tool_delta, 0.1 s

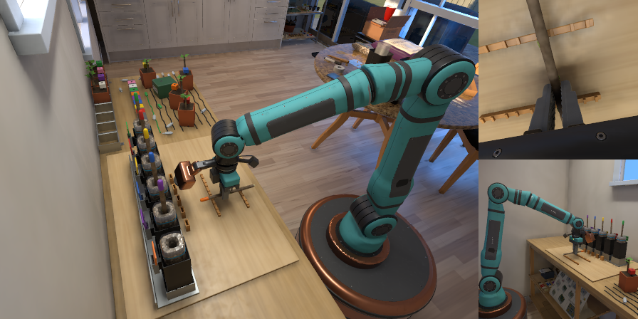R 4 675 578, 0 100 0, 40 0 -92, 10. Camera 1490, 5 67 74, 100 -8 0

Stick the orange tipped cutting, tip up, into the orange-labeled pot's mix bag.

R501500437500500500499
